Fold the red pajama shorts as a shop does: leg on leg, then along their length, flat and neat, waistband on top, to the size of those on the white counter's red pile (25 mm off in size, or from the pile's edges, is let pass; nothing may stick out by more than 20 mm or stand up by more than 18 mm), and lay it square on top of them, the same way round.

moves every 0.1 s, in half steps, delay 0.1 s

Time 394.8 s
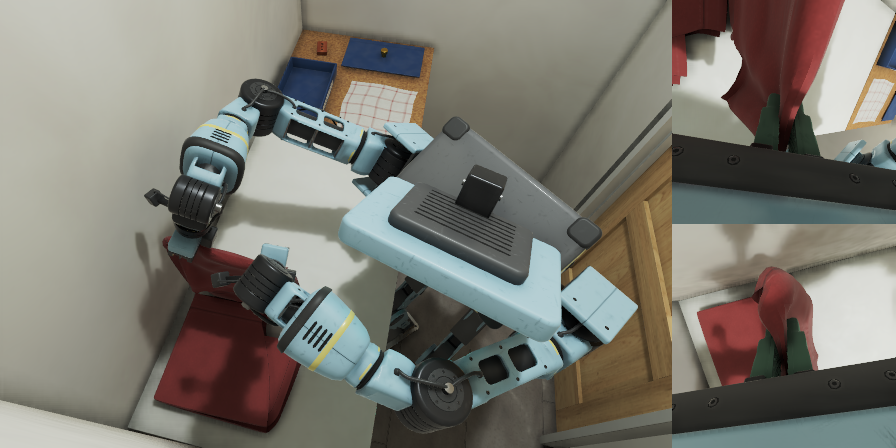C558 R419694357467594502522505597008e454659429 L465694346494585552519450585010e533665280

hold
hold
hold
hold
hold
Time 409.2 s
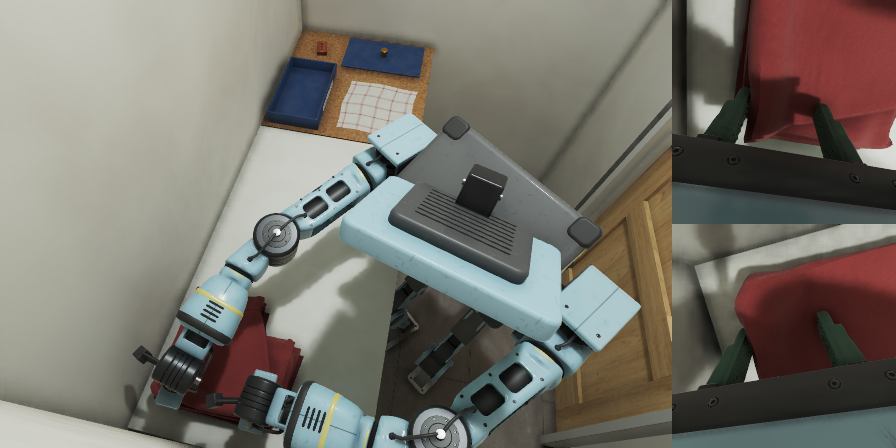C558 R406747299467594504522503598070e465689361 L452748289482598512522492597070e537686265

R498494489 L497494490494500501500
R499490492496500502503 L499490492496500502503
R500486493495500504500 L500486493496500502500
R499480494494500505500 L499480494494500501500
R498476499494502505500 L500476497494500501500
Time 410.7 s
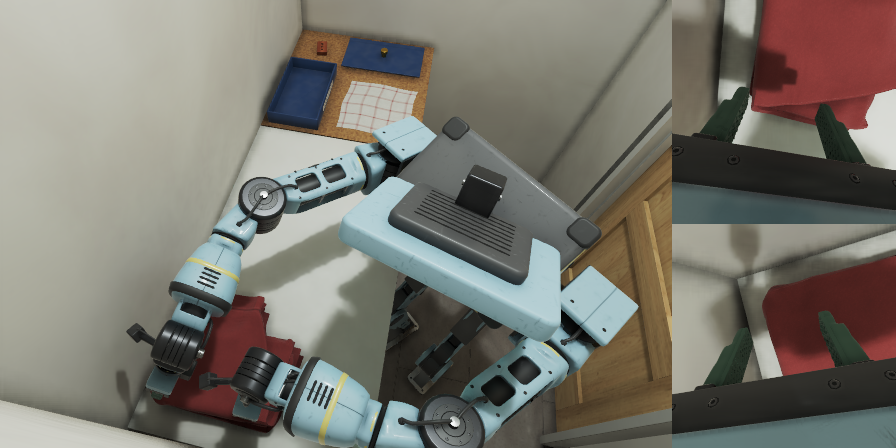C558 R406728300460592494522516596070e458675374 L453728290479598501522503597070e538672267

hold
R494506498499500502494
R487512498500500503486
R482514497502500504500
R480514493501500506489
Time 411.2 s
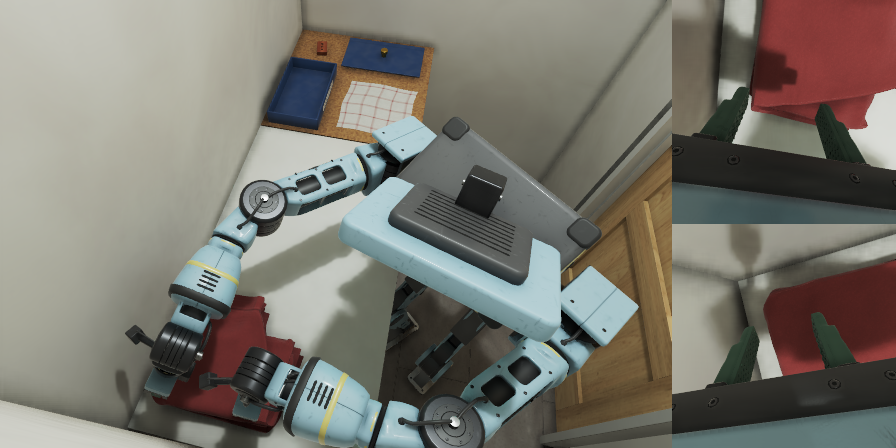C558 R403730300458591495522515596056e459677372 L453728290479598501522503597070e538673267

R480518493501502506500
R477520494501502506488
R477520494503500507500
R476522495501500508488
R480524493501502508500
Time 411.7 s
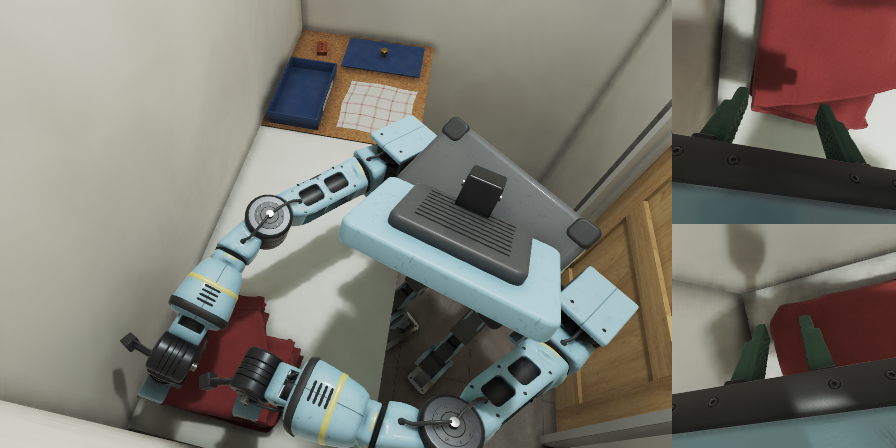C558 R398736298453588496521516596021e462682367 L453728290479598501522503597070e538673267

R481524496501502508488
R486524495501500508500
R490522497503500507500
R494524498501502506500
R496524499
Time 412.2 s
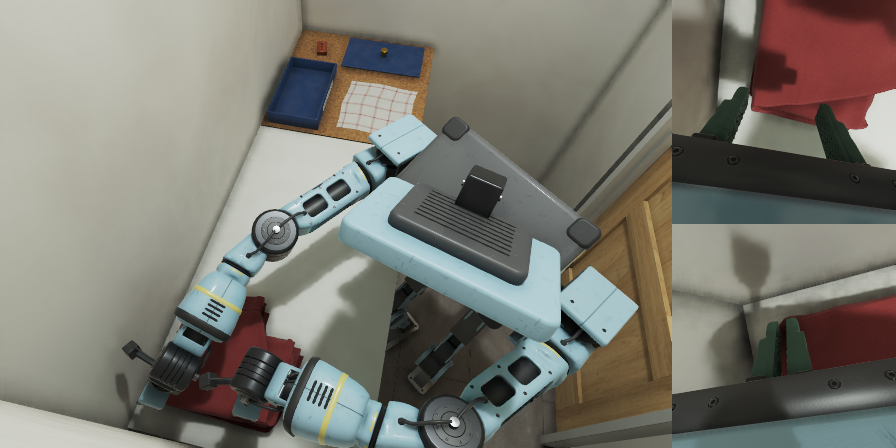C558 R394742297447585498522516596007e464687362 L453728290479598501522503597070e538673267

R496522499
R498522499500500500497
R500522497
R498520499
R499518502500500500506
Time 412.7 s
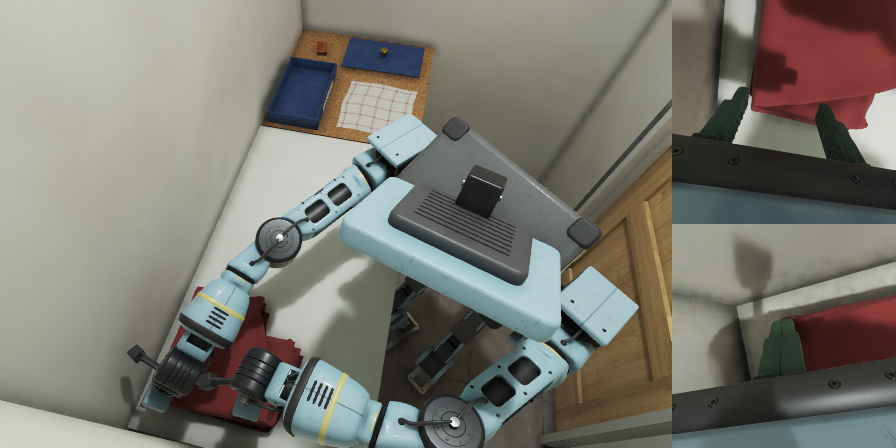C558 R393748297447585498522516596000e466691360 L453728290479598501522503597070e538673267

R499518502
R500516500
R500514500
R500514500
hold
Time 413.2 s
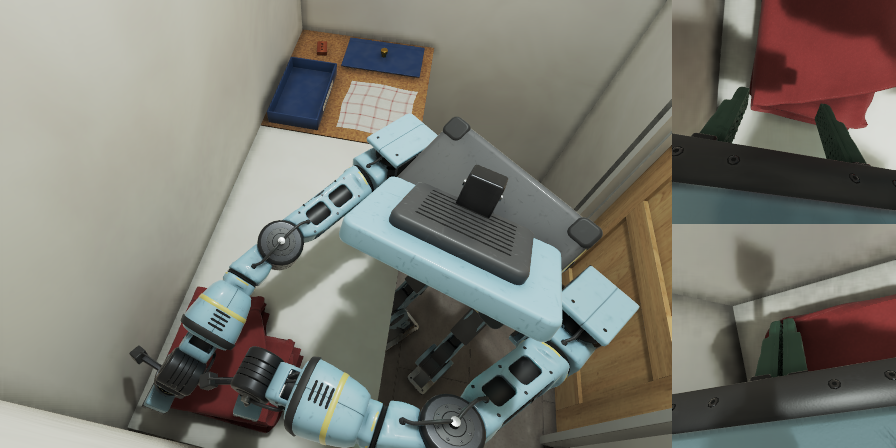C558 R393750297446584498522516596002e467693360 L453728290478598501522503597070e538673267

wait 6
R500502500
R502490501
R502476501
R502464504
R505464506
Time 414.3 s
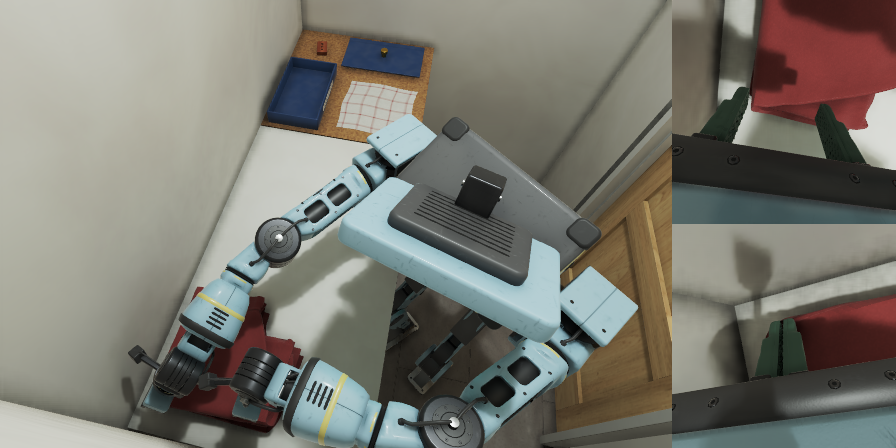C558 R393746297447585498522516596002e465689362 L453728290479598502522503597070e538673267

R507466507
R510474517504498495500
R513480529504498491500
R522484545505500489500
R528484557505500489500
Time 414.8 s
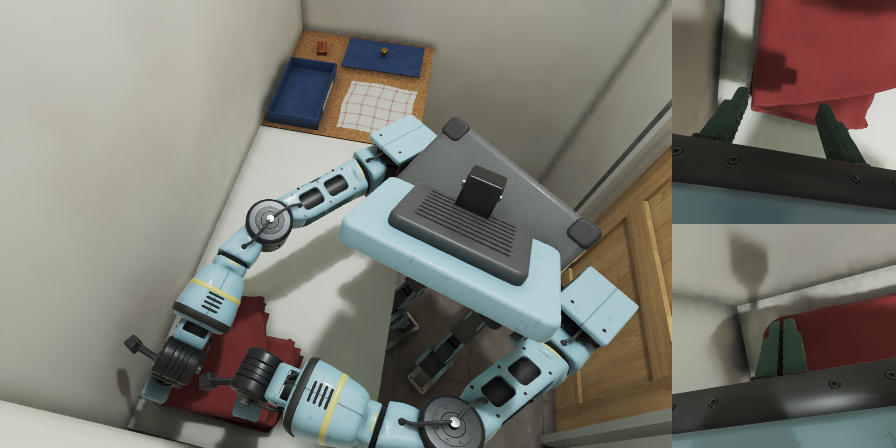C558 R396738302450587500522513597002e458681372 L453728290479598502522503597070e538673267

R530488564503500490500
R532492568503500490500
R530496561503498492500
R524498552504500495500
R515500531504500495500
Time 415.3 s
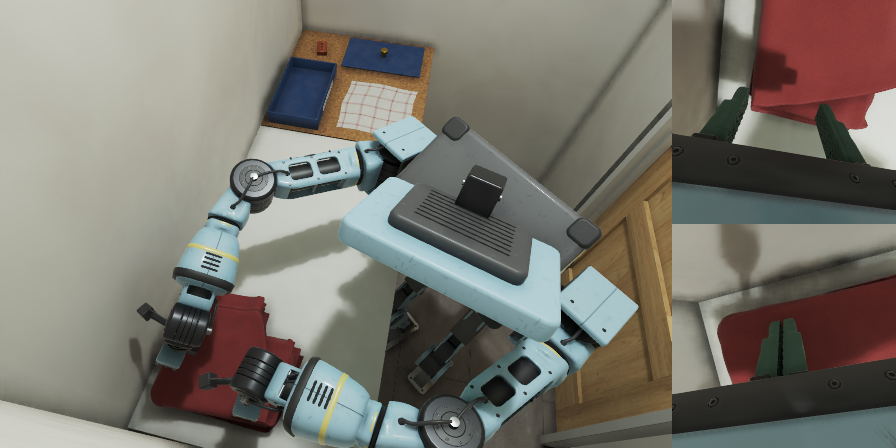C558 R405736319457590502522508597002e451675392 L453728290479598502522503597070e538673267

hold
hold
R500502500
R498502499500500500506
R490504490500500503500
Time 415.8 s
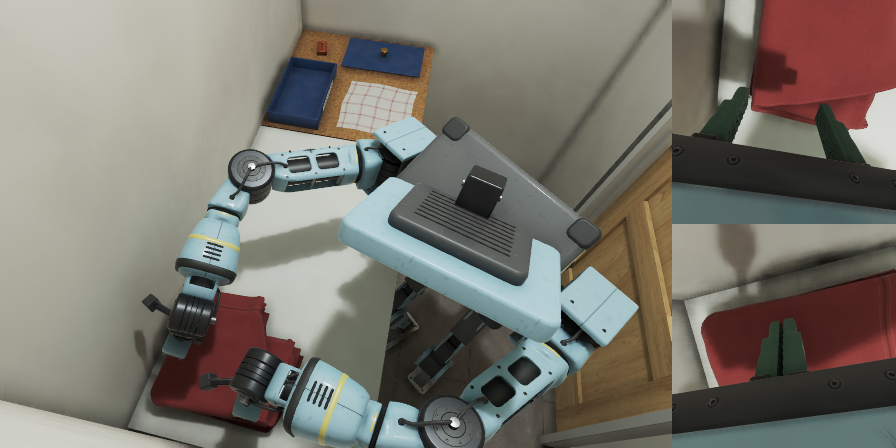C558 R406736322459591503522507597002e451675393 L453728290479598502522503597070e538673267

R481506479502500504504
R473510473505500504500
R470512470504500505504
R469514468505500506500
R467514467507500507505
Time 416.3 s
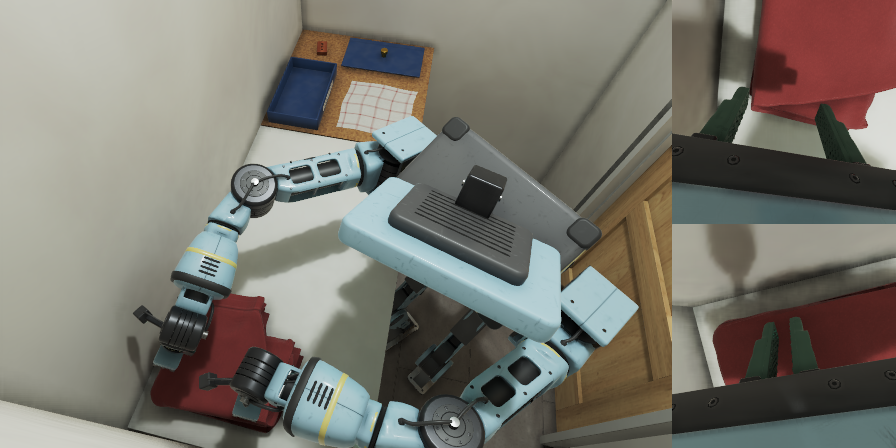C558 R399738315456589506522505597014e454679380 L453728290479598501522503597070e538673267

R472518470507500507500
R476520478506500509503
R485520487504500508500
R492522494504500505500
R495522496
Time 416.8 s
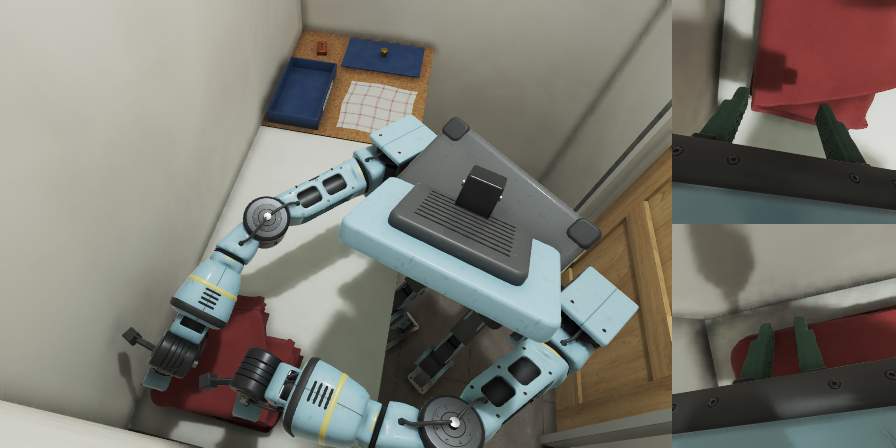C558 R393743309450586511522500598022e460686368 L453728290479598501522503597070e538673267

R498524499
R498524499
R497524500
R500522500
R500522500
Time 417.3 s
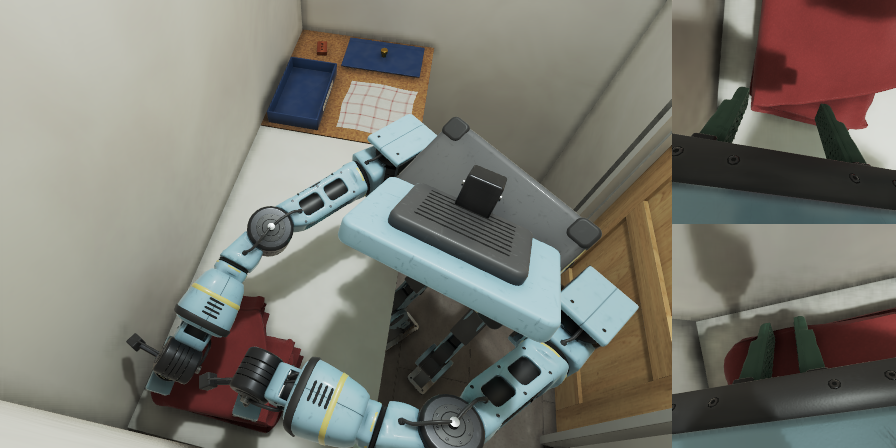C558 R393750309449586512522500598022e461690367 L453728290479598501522503597070e538673267

R500520500
R501524498
hold
hold
hold
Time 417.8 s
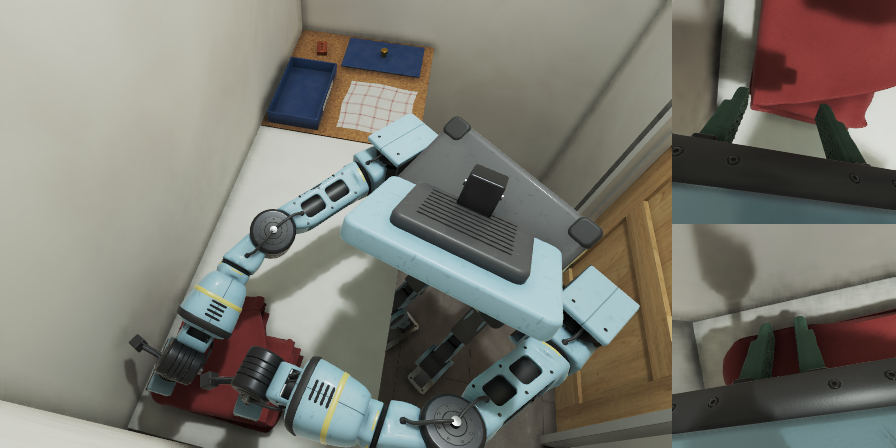C558 R392751309448585512522500597022e462691366 L453728290478598501522503597070e538673267

R502514501
R502502501
R502488501
R503474502
R502470504
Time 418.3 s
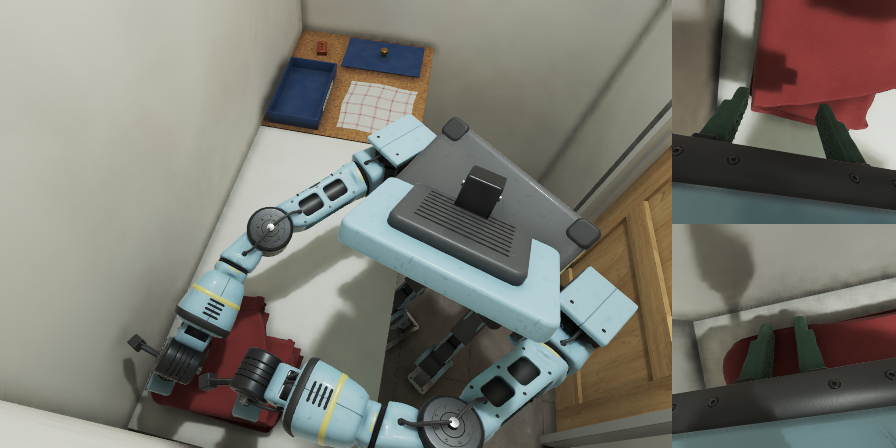C558 R393748309449585511522500598022e461688368 L453728290479598502522503597070e538673267

R503476507
R505486516500500497500
R509494529497500493500
R512498541499500492500
R515498548499500492500
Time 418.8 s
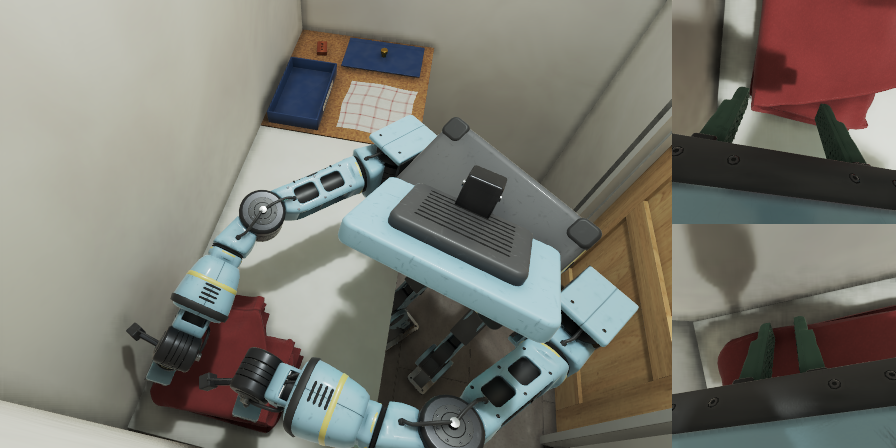C558 R395744315453587511522500598022e456683377 L453728290479598502522503597070e538673267

R514498545499500492500
R511500535499500492500
R506508519
R501520508
R499528504
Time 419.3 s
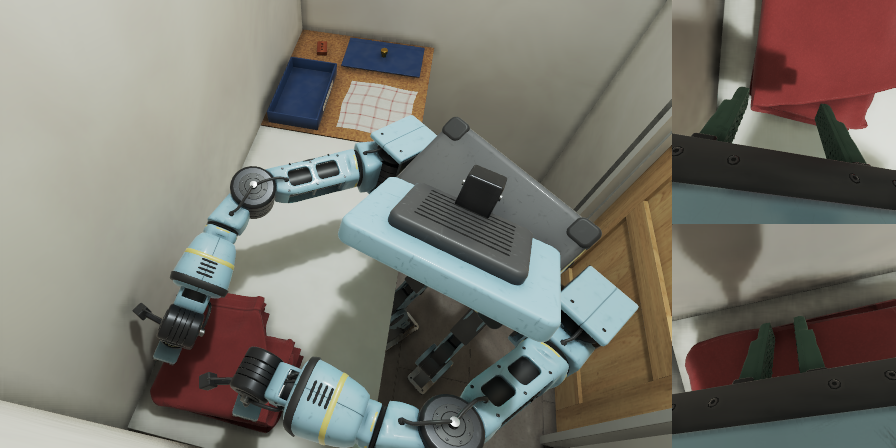C558 R397746323457590510522500598022e452682387 L453728290479598502522503597070e538673267

R499532504
R500530503
R500530503
R498526499
R497520500
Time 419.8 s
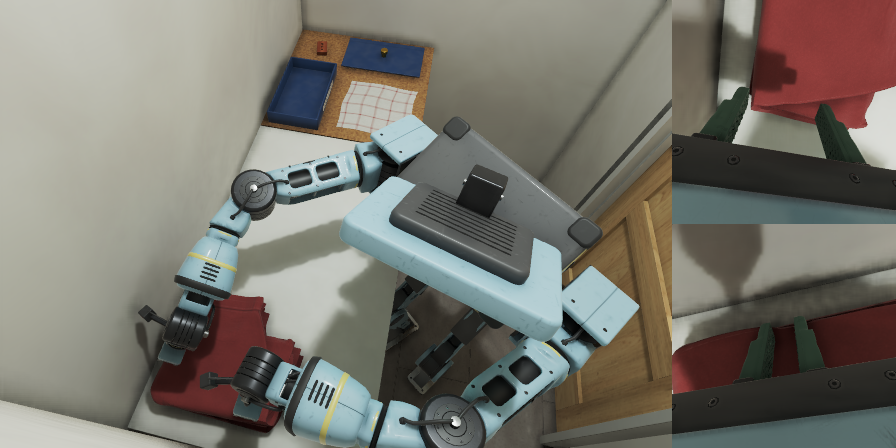C558 R397750324456590510522500598022e451684387 L453728290478598501522503597070e538672267

R497510500e501498496
R499498502e500492500
R499484502e499490504
R499472502e499486504
R502472504e500480507
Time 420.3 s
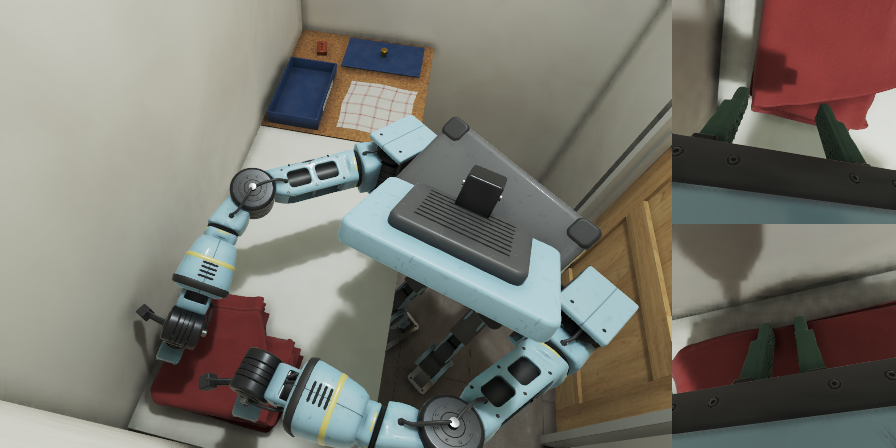C558 R397747324457590510522500598022e451682387 L453729290479598502522503597070e538673267

R503476507
R505488516500500497500
R506496529499502494500
R510502544499502494500
R512500551497500493500
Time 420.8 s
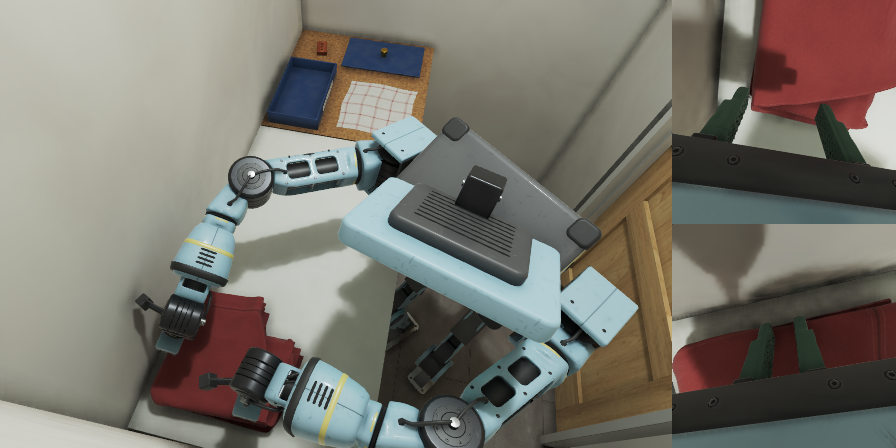C558 R399744331460591510523500597022e450678395 L453728290479598502522503597070e538673267

R512500545497498493500
R509502536499500494500
R505510521
R503518510
R502528504
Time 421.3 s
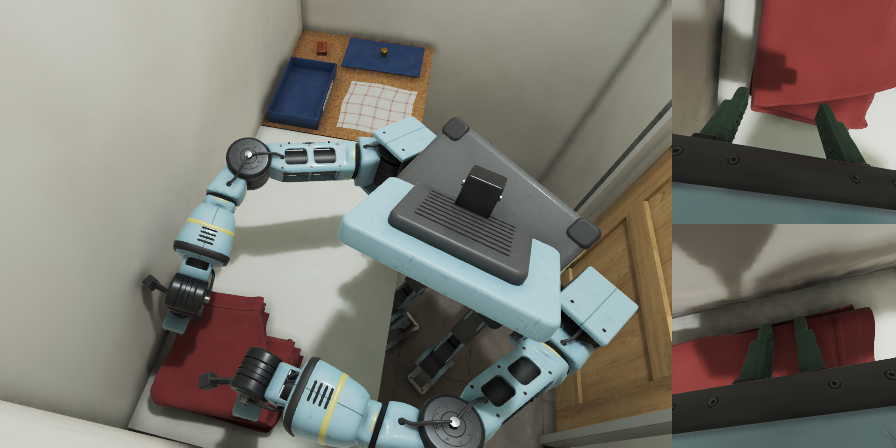C558 R401746339463593508522500597022e448678404 L453728290479598502522503597070e538673267

R499532504
R498530503
R499526502
R502522501
R500518500
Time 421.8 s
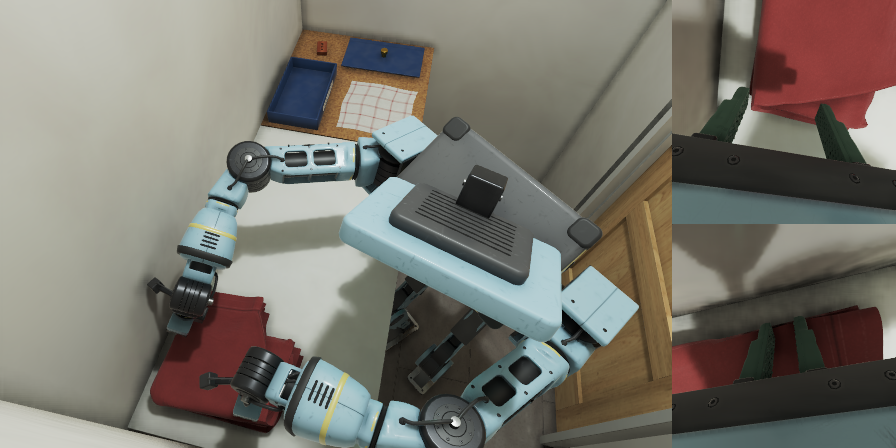C558 R401751339462592508523501597022e448681404 L453728290478598501522503597070e538673267

R502510501
R502498501
R500484503
R500472503
R502470504
